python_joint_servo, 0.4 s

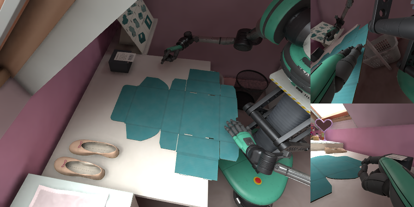R joints -7 32 46 63 116 -75 -66, 363 -542 739, 49 59 -64, 84 -13 52, 0, tips 33 79 95, 29 110 122, 5 40 64, -10 38 59, -22 38 54. L joints 34 49 -68 110 94 -46 -73, 282 17 688, -6 -27 -96, 24 93 -28, 29, tips 56 -104 74, 27 -144 97, 4 -153 102, -18 -145 97, -40 -123 85. Torso joints 217. Base. Camera 790 270 1539, -23 -58 -78, -92 40 -2
right.servo_j([-0.128, 0.555, 0.797, 1.097, 2.024, -1.305, -1.144])
right.gripper.move(0.000)
right.move_thumb(0.033, 0.079, 0.095)
right.move_index(0.029, 0.110, 0.122)
right.move_middle(0.005, 0.040, 0.064)
right.move_ring(-0.010, 0.038, 0.059)
right.move_little(-0.022, 0.038, 0.054)
left.servo_j([0.599, 0.850, -1.189, 1.923, 1.635, -0.807, -1.269])
left.gripper.move(0.029)
left.move_thumb(0.056, -0.104, 0.074)
left.move_index(0.027, -0.144, 0.097)
left.move_middle(0.004, -0.153, 0.102)
left.move_ring(-0.018, -0.145, 0.097)
left.move_little(-0.040, -0.123, 0.085)
torso.move(0.217)
base.move(0.000, 0.000, 0.000)

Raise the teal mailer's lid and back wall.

right.servo_j([-0.076, 0.580, 0.780, 1.011, 2.038, -1.348, -1.173])
right.move_thumb(0.033, 0.078, 0.095)
right.move_index(0.029, 0.109, 0.122)
right.move_little(-0.022, 0.037, 0.055)
left.servo_j([0.585, 0.831, -1.191, 1.885, 1.650, -0.808, -1.316])
left.gripper.move(0.030)
left.move_index(0.027, -0.143, 0.097)
left.move_ring(-0.018, -0.145, 0.098)
